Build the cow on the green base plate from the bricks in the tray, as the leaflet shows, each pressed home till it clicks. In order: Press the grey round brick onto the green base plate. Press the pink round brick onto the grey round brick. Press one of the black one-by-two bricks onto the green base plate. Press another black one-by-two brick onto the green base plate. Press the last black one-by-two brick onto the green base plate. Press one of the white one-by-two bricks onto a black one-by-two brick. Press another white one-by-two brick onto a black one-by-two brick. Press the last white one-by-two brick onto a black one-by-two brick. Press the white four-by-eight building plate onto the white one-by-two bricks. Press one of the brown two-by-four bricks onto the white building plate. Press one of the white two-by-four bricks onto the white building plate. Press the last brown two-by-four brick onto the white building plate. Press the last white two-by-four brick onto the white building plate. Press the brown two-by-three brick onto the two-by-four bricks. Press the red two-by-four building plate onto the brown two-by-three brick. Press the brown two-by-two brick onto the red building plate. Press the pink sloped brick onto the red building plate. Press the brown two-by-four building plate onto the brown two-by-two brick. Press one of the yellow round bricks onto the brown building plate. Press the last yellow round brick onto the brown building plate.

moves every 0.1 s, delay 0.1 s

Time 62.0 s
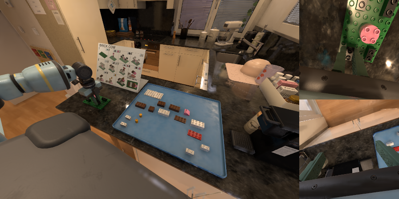C543 R589558240501600500413501549110e621507170 L416614360499600500542501591014e372549299 E530543

hold
L501502500
L501504500
L500505500
L499505500
L500506500
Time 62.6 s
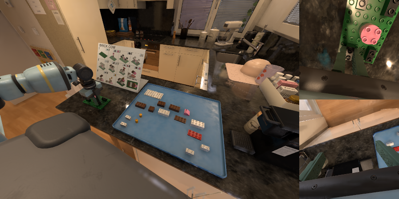C543 R589558240501600500413501549110e621507170 L417616360499600499542501591014e372549299 E530543

L500507500
L500507500
L500508500
hold
L500507500499500500500
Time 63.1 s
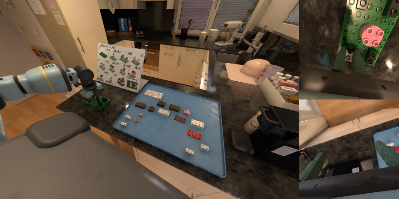C543 R589559240501600500413501549110e621507171 L417617360499600500541501591014e372549300 E530543

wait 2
L500504500
L500502500
L500501500
L500500500500500500510
L500500500500500499508
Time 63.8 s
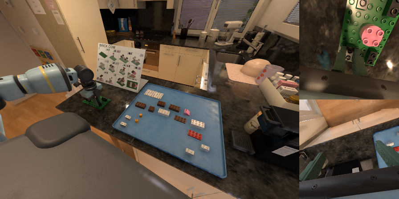C543 R589558240501600500413501549110e621507170 L417617360499600499541501591022e373549300 E530543

hold
L500500500500500500500
L500499500
L500491500
L501480499
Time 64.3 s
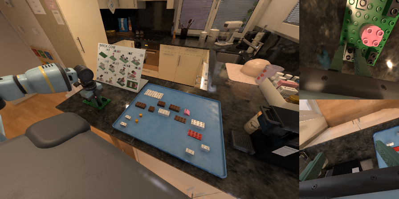C543 R589558240501600500413501549110e621507170 L417616360499600499542501591022e372549299 E530543

L508469496
L518464491500500500505
L534474482500501500500
L548488475
L554498472500502500500
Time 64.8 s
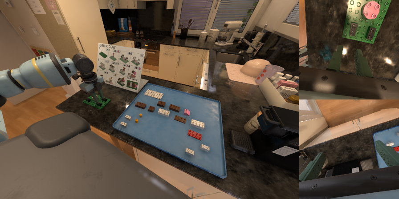C543 R589558240501600500413501549110e621507170 L430602353499600500542500591027e374548302 E530543

L555501471
L555501471499502499500
L555502472e527502527
L551506474e530502527
L544509478500501500500e529504524
